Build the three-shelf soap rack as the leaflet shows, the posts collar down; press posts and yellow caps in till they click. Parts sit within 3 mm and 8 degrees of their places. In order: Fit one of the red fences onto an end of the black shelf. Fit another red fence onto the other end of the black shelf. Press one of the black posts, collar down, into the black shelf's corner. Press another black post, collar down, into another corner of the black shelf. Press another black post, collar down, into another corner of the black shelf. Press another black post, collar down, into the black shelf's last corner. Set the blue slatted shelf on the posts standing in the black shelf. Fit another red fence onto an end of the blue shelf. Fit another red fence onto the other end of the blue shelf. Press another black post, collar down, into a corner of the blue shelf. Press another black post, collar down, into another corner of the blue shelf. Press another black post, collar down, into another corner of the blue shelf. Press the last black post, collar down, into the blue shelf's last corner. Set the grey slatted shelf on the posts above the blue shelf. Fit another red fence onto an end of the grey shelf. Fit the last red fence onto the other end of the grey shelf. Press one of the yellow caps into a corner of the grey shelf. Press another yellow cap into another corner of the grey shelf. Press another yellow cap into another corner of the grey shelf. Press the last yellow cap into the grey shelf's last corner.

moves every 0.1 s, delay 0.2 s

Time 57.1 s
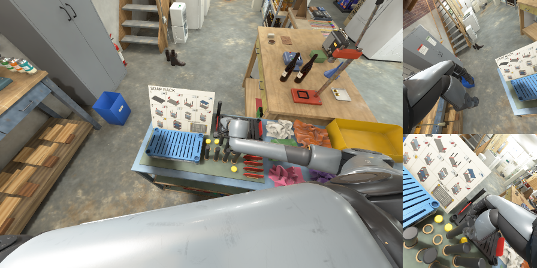C558 R533661359500600499491501600015t517529623i525561624m506561625r487540560e606588283 L386539323499600500517500401020t517479623i526429625m506456575r487460567e372560244 E490559

R531493540500503500500
R531493540501502500500e500487514
R531493541501502499500r500501499
R531493540500503499500
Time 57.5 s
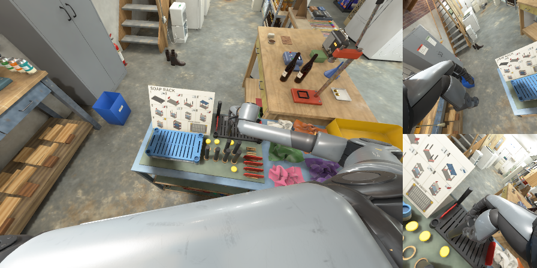C558 R548657379500600500495500600015t517529623i525561624m506561625r487541558e606582288 L386539323499600500517500401020t517479623i526429625m506456575r487460567e372560244 E490559

R532494540500503500500
R534495538501503500500r500501499
R537495536501504500500
R540496531500504500500
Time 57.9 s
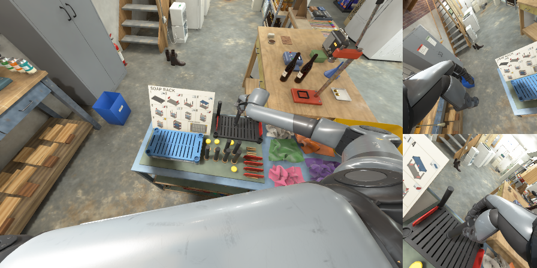C559 R561655395500600499499501600015t517529623i525561624m506561625r487542557e604579295 L386539323499600500517500401020t517479623i526429625m506456575r487460567e372559244 E490559

R543498527500505499500
R546500520501505499500e496494508
R548502513501505500500e499495504
R550504504501505500500e504495499
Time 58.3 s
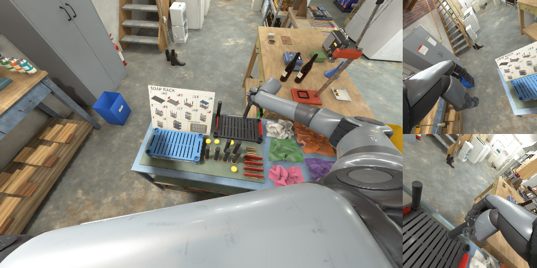C559 R580654407500600499506501600015t517529623i525561624m506561625r486543557e601577300 L386539323499600500517500401020t517479623i526429625m506456575r487460567e372560244 E490559

R547507496500505500500
R540508492500505499500
R528510491500504499500
R515509494
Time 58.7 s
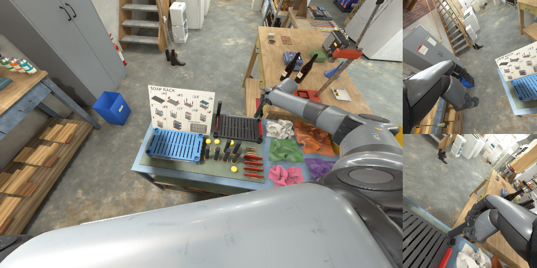C559 R600657407500600500513500599015t517529623i525561624m506561625r486543557e602576299 L386539323499600500517500401020t517479623i526429625m506456575r487460567e372560244 E490559

R506508498
R501506500
R500504500
hold
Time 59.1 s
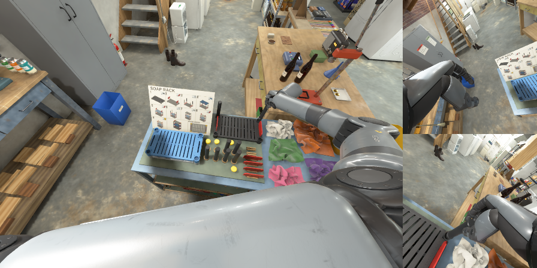C559 R604660405501600500515500599015t517529623i525561624m506561625r486543557e602577298 L386539323499600500517500401020t517479623i526429625m506456575r487460567e372560244 E490559

hold
hold
R500504500501500501500
R501508501
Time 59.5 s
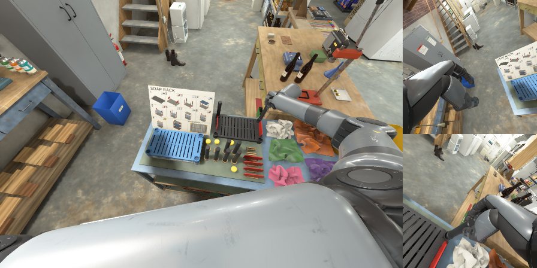C558 R604661405501600500515500599015t517529623i525561624m506561625r486543557e602577298 L386539323499600500517500401020t517479623i526429625m506456575r487460567e372560244 E490559

R500510501
R500510500
R500513499
R500515499
